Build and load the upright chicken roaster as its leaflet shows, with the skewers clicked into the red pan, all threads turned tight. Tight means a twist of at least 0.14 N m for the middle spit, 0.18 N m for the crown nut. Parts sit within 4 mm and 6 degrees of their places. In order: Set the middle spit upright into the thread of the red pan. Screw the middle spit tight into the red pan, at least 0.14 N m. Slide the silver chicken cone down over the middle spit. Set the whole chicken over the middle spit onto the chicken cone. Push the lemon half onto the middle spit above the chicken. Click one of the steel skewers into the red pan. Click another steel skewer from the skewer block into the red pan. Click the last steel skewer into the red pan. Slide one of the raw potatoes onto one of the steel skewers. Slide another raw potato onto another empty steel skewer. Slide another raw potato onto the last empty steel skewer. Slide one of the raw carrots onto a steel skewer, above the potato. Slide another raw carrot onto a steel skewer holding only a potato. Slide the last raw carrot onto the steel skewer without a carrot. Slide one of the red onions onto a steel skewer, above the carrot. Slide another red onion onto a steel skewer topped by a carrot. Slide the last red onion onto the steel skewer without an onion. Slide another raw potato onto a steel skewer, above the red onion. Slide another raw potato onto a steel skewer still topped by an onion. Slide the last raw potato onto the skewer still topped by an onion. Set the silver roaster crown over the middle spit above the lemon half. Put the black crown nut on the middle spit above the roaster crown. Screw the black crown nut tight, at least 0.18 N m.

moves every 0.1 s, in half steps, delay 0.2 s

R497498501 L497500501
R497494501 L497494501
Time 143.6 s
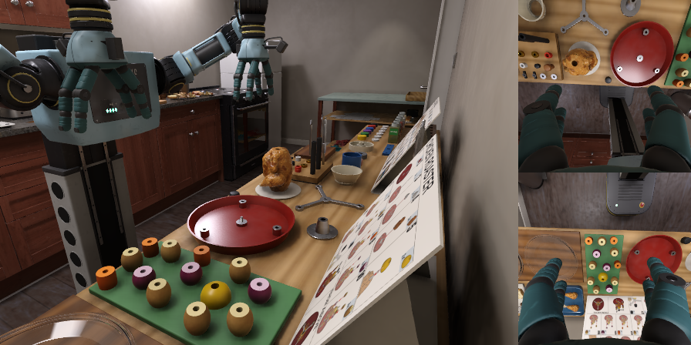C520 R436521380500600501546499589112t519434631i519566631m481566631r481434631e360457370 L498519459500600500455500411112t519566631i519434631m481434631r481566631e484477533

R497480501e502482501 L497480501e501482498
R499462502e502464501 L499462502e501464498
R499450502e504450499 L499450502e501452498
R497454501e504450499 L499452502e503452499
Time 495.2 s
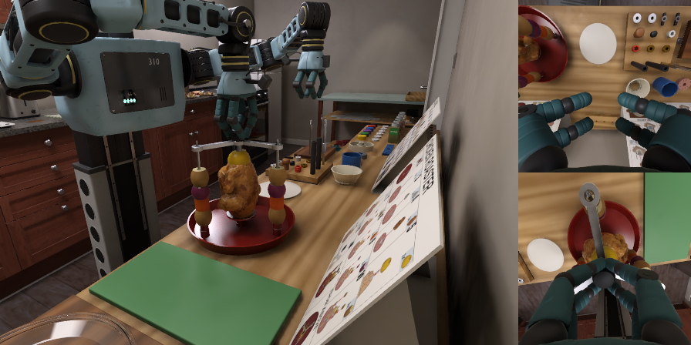C520 R488537420500600500437500422000t519496629i519507630m481510631r481489630e428478372 L538526472500600500549501587028t519522609i519478609m481478609r481522609e511494540

hold
Rt499505497i500490494m500486493r500514493
R496498499498498499500t499497500i500498498m500495497r500506497
Rt499489502i500509501m500505500r500496500
R496498499498496499500t499486502i500512502m500509501r500493501
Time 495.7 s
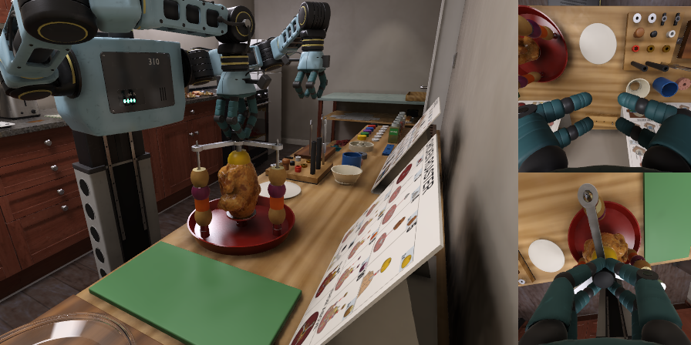C520 R488537420500600500437500422000t519494629i519507629m481511631r481488631e427478372 L538526472500600500549501587028t519522609i519478609m481478609r481522609e511494540

R497498501500482500500t499486502i500513502m500510501r500493501
R497498501500456500500t500490500i500507501m500506500r500494500
R497500501500422500500t500497500r500497500e503510497
R496500499500392500500t500501500r500499500
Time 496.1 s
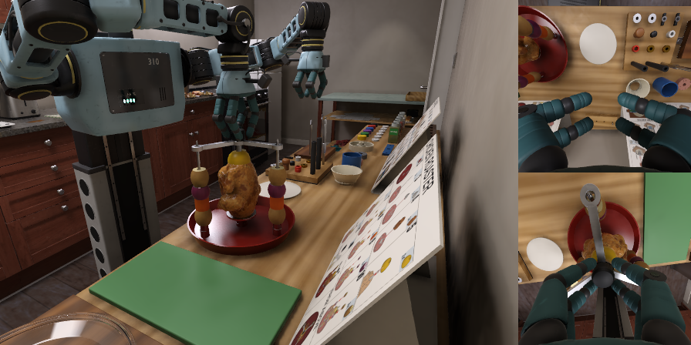C520 R488537420500600500445500416025t518479631i519519631m481520631r481481631e428479372 L538526472500600500549501587028t519522609i519478609m481478609r481522609e511494541

R496498499500372500500r500501500
R496500499500362500500t500502500
R496498499500358500500e505518498
R498500499500356500500
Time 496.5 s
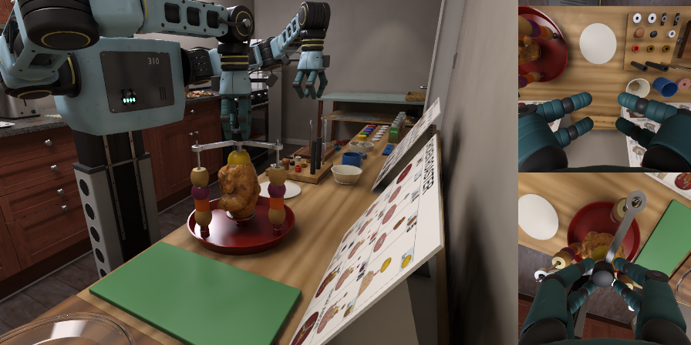C520 R488537420500600500511500401024t518480631i519520631m481520631r481480631e428482371 L538526472500600500549501587028t519522609i519478609m481478609r481522609e511493541

R497498501500356500500
R497500501500358500500
R496500499500358500500e506518500
R496500499499358502500
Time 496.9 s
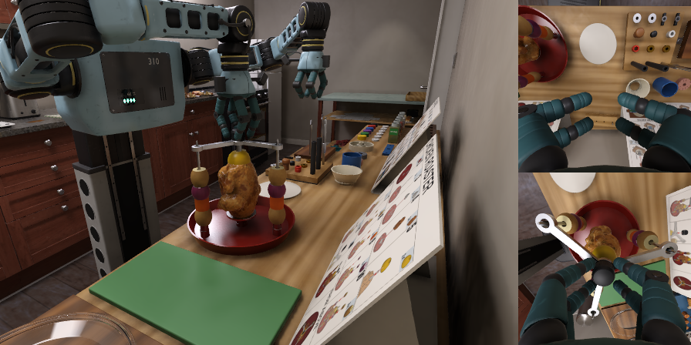C520 R488537420500600501582500443024t518480631i519520631m481520631r481480631e429485370 L538526472500600500549501587028t519522609i519478609m481478609r481522609e511494541

R496498499498356499500
R497498501498356499500e508514503
R496500501500358500500
R498498499499358502500
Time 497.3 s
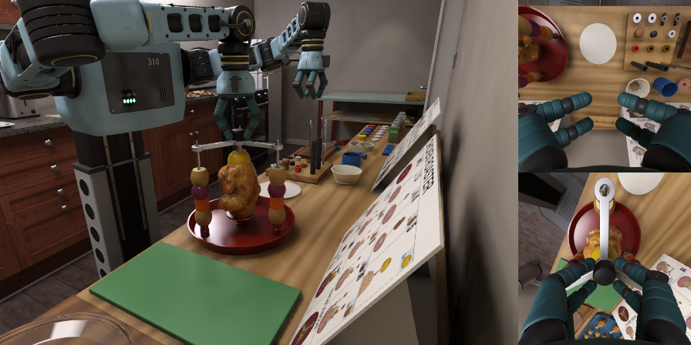C520 R488537420500600500597500524024t518480631i519520631m481520631r481480631e429488370 L538526472500600500549501587028t519522609i519478609m481478609r481522609e511494541

R498500499499358502500e504512501
R498500499500356500500
R497498501500356500500
R496498501500358500500
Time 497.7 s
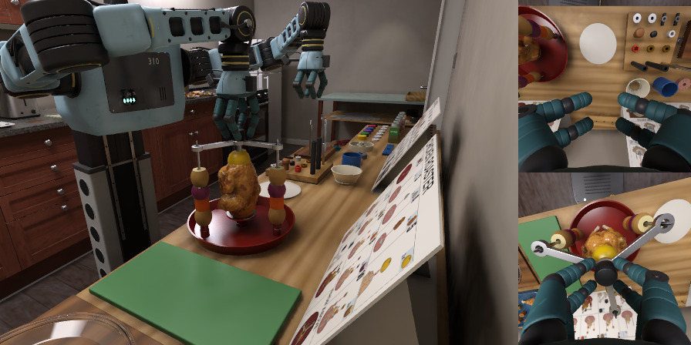C520 R488537420499600500547500589024t518480631i519520631m481520631r481480631e430490370 L538526472500600500549501587028t519522609i519478609m481478609r481522609e511494541

R496500501498358499500e502508501
R496500499498358499500
R496500499498358499500
R496498499500358500500
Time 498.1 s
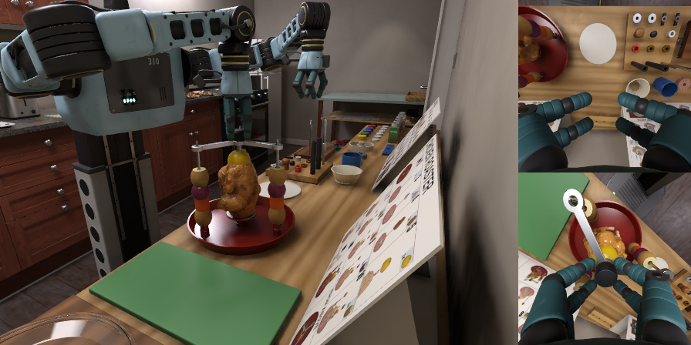C520 R488537420500600500465500593024t518480631i519520631m481520631r481480631e430492370 L538526472500600500549501587028t519522609i519478609m481478609r481522609e511494541

R496498501500356500500e502506501
R498498499500356500500
R498498499498358499500
R496500499498358499500
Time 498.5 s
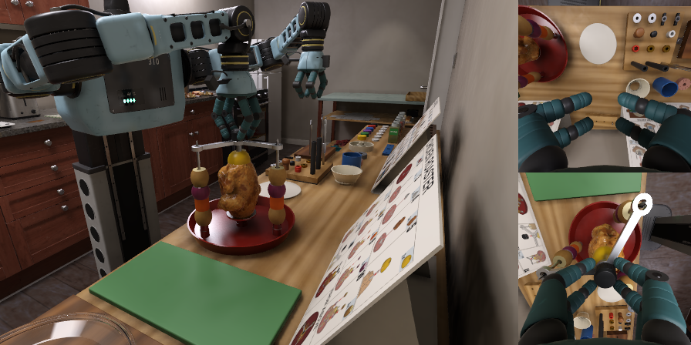C520 R488537420500600500406500535024t518480631i519520631m481520631r481480631e431493370 L538526472500600500549501587028t519522609i519478609m481478609r481522609e511494541

R496500501498370499500e502506501
R496500501500392500500
R498498499500426500500
R498500499500460500500
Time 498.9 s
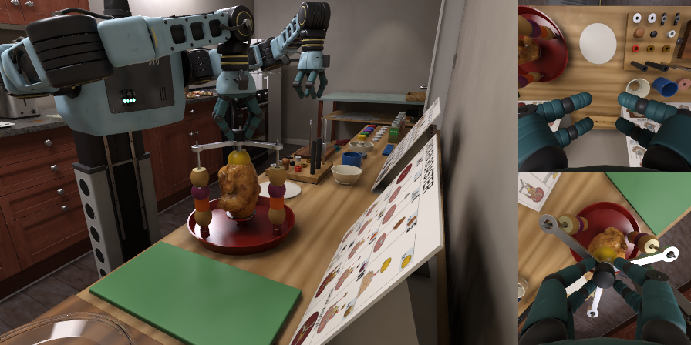C520 R488537420500600500409500460024t518480631i519520631m481520631r481480631e431495370 L538526472500600500549501587028t519522609i519478609m481478609r481522609e511493541

hold
R496498499500496500500
hold
hold
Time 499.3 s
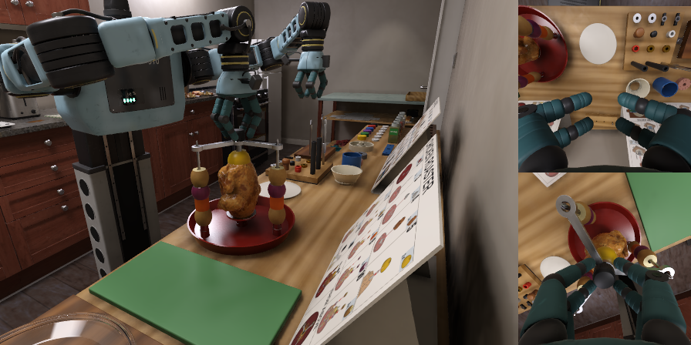C520 R488537420500600500417500444024t518480631i519520631m481520631r481480631e431495370 L538526472500600500549501587028t519522609i519478609m481478609r481522609e511493541

R496498501500502500500t500505500i500495500m500495500r500506500
hold
R496498501500504500500t500505500i500495500r500506500
Rt500505500i500494500m500495500r500500499
R496498499500504500500t500505500i500495500m500495500r500499499
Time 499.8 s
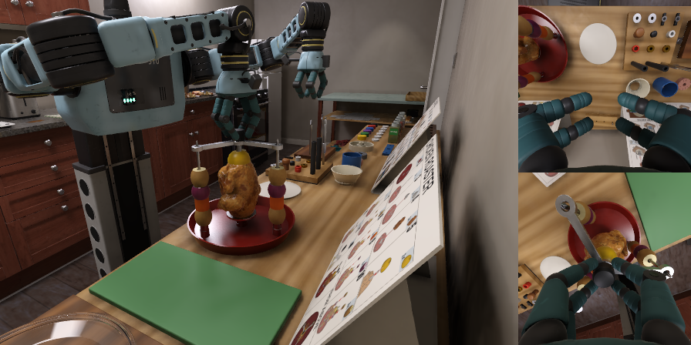C520 R488537420500600500417500445015t518485631i519516631m481516631r481484632e431495370 L538526472500600500549501587028t519522609i519478609m481478609r481522609e511493541

Rt500505500i500494500
R496498499500504500500t500506500i500494500m500495500
R497500501500508500500t500506500i500494500m500495500
R497500501501530498500t500506499i500495500m500494500
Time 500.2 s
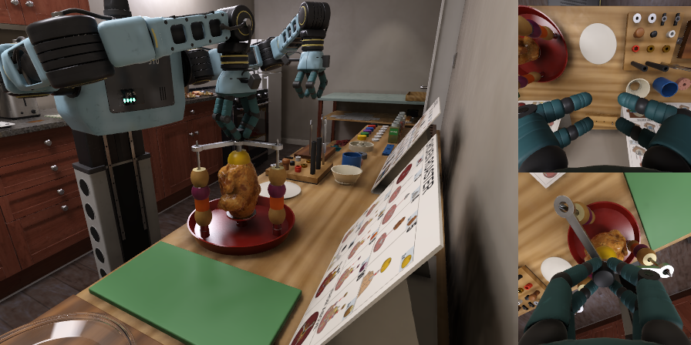C520 R488537420500600500416500447003t518490632i519509631m481513631r481483631e431495370 L538526472500600500549501587028t519522609i519478609m481478609r481522609e511493541

R497500501501560498500m500493499
R496500499501594498500t500503499i500498499m500494499e498492499
R496500499500620500500t500509496i500489495m500488495r500509497
R498500499500634500500t500515493i500481490m500480490r500518493
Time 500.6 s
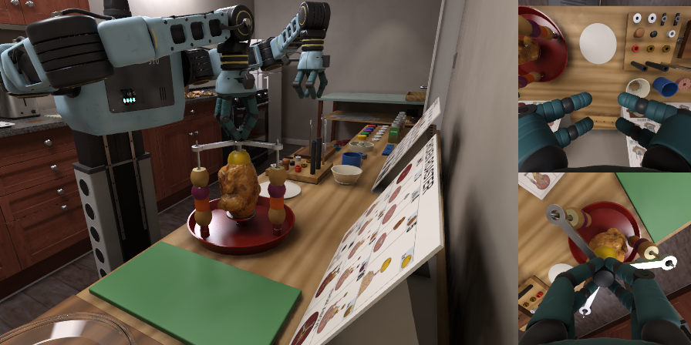C520 R488537420500600500404500474000t519492632i519507632m481511633r481483631e431495370 L538526472500600500549501587028t519522609i519478609m481478609r481522609e511493541

R498500499500640500500t500518490i500475485m500474485r500524489e499490502
R499498497501642498500t499517491
R499498497501644498500
R499498497501644498500
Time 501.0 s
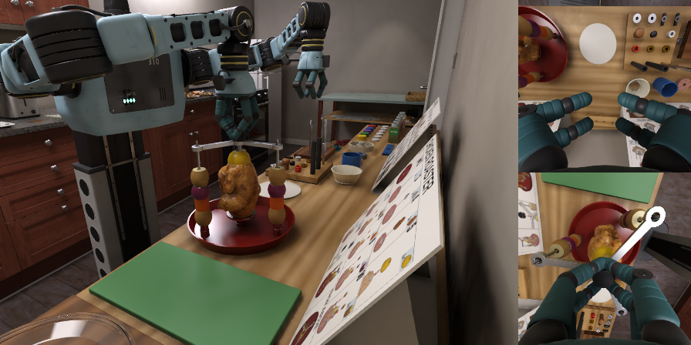C520 R488537420500600500414500551000t520497630i519504631m481508631r481489629e431493370 L538526473500600500549501587028t519522609i519478609m481478609r481522609e511494540

R499498497500642500500e499488502
R499498496500642500500
R498498495500642500500
R498496495501642498500e499486502
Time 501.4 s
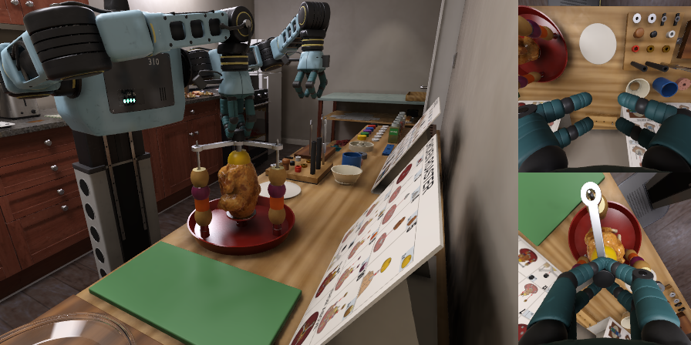C520 R488537420499600500481500598000t520497630i519504631m481508631r481489629e431492370 L538526473500600499549501587028t519522609i519478609m481478609r481522609e511494540

R498498495501642498500
R498498495501644498500
R496498494501644498500e497484501
R496496494500642500500
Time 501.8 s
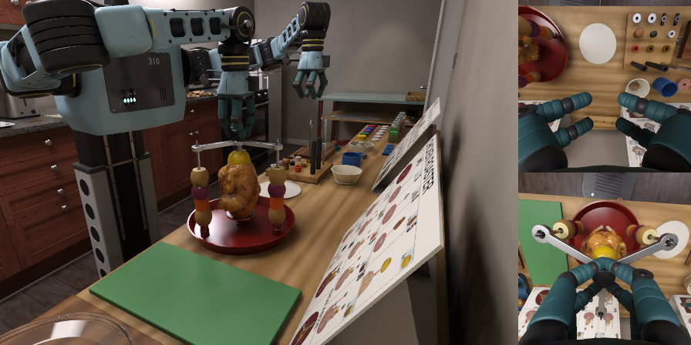C520 R488537420500600500561500580000t520497630i519504631m481508631r481489629e430490370 L538526473500600499549501587028t519522609i519478609m481478609r481522609e511493540

R496496494500642500500
R496496494500642500500e499484504
R496496494501642498500
R493496495500642500500
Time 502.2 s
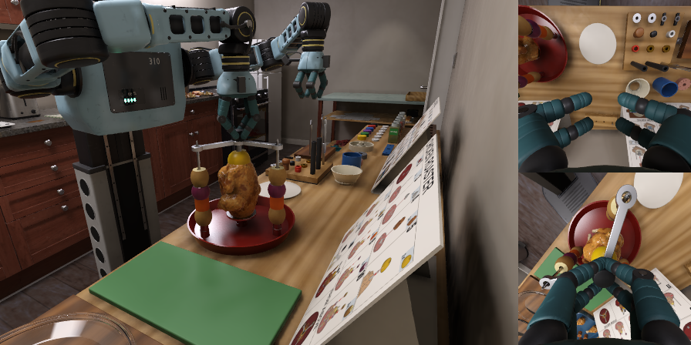C520 R489537420499600500600501508000t520497630i519504631m481508631r481489629e430487370 L538526473500600500549501587028t519522609i519478609m481478609r481522609e511493540

R493498495500642500500e495480502
R493498495500644500500
R492496497498642499500
R492496497500642500500
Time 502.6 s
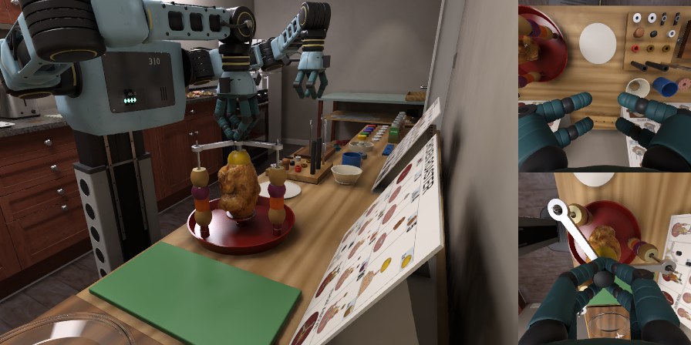C520 R489537420500600501572501431000t520497630i519504631m481507631r481489629e429484371 L538526472500600500549501587028t519522609i519478609m481478609r481522609e511493540

R494496500500642500500e497478508
R494496500500642500500
R494496500500638500500
R494496500500618500500 L496498501
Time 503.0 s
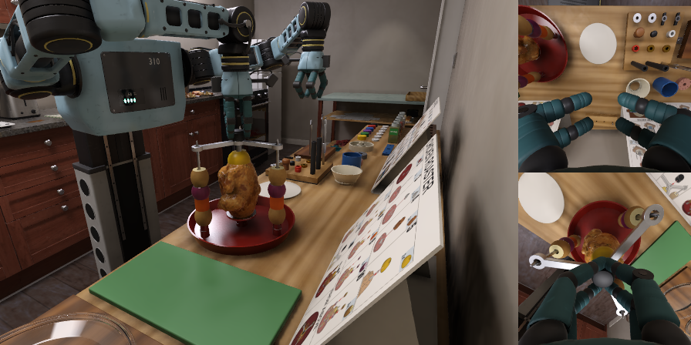C520 R488537420500600500496500400000t520497630i519504631m481507631r481489629e428481371 L538526472500600500549501587028t519522609i519478609m481478609r481522609e511494540

R496496501500594500500e497482508
R496496501500558500500
hold
Rt498510495i500484491m500484492r500511495
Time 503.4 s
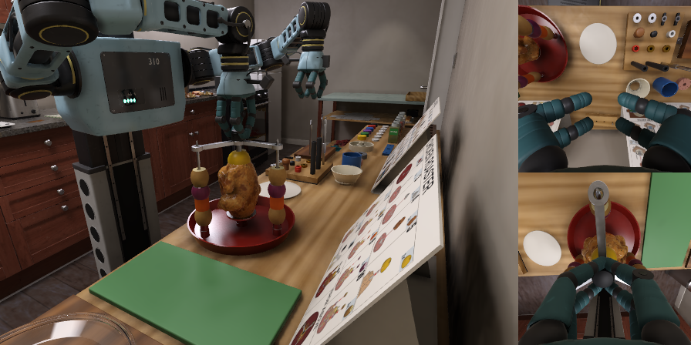C520 R488537420500600500440500420000t520497630i519504631m481507631r481489629e427478372 L538526472500600500549501587028t519522609i519478609m481478609r481522609e511494541

hold
Rr500512495
hold
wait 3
R497494501
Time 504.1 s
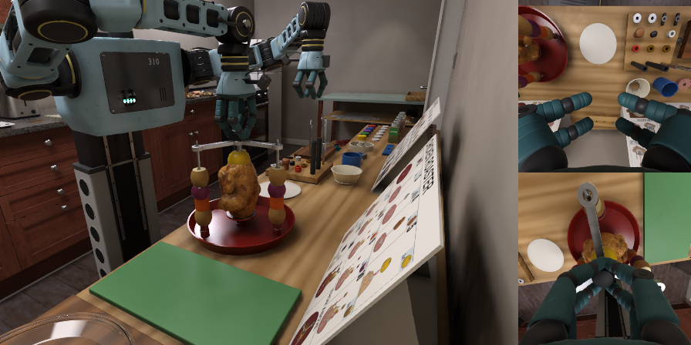C520 R488537420500600500437500422000t520497630i519504631m481507631r481489630e427478372 L538526472500600500549501587028t519522609i519478609m481478609r481522609e511494541

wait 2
Rt499509495
R496494501501498498500t499503498i500491495m500490495r500508497
R496494501501496498500t499492500i500505499m500503498r500499500
R496494501500492500500t499484501i500514500m500511500r500493501
R497494501498468499500t499483501i500516500m500512500r500492501
R496496501498438499500t499486501i500515500m500512500r500492501
R496500499500404500500t499495500i500508500m500506500r500496500
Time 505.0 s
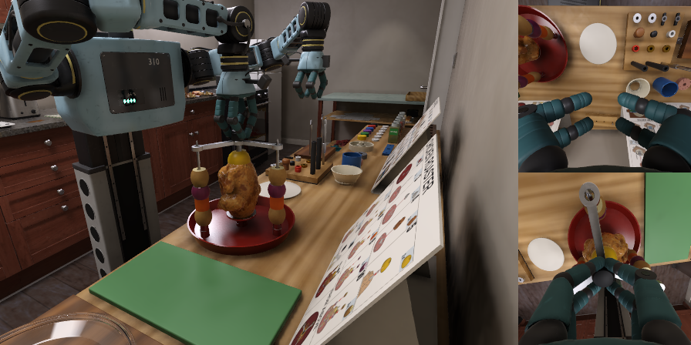C520 R488537420500600500440500420009t520487630i519512631m481513631r481485630e427478372 L538526472500600500549501587028t519522609i519478609m481478609r481522609e511494541

R496500499500378500500t499500500i500502500m500501500r500499500e506520496
R498502499500362500500i500499500
R498500499500356500500t500502500
R496500501499354502500e507520498
